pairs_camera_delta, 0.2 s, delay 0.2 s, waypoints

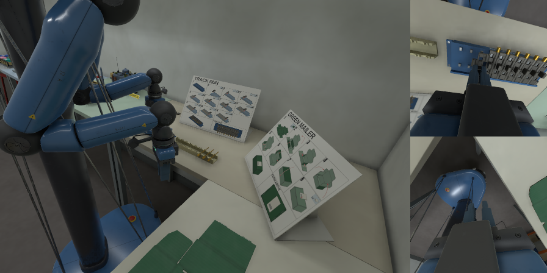R -141 129 682, -9 87 49, 44 48 -76, 18. L -258 -88 1045, -9 86 50, -83 -34 43, 7. Base. Camera 547, 9 -87 -49

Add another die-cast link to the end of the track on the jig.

R: position x=+1 y=+0 z=+1 | L: position x=-1 y=+9 z=+3 rotation rx=-0.2 ry=+0.2 rz=+0.0 grip=-7 | base forward=+0 left=+0 turn_left=+0.0
